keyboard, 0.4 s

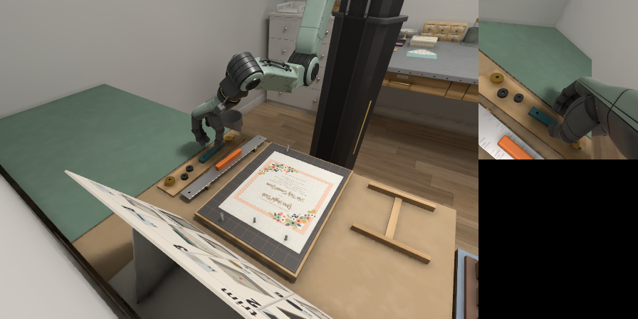R -106 419 629, 1 100 0, -84 0 54, 29, tips 20 32 148, 31 80 150, 8 81 150, -13 49 80. Base. Camera 476, -2 62 78, 100 4 0

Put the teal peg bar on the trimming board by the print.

> f2
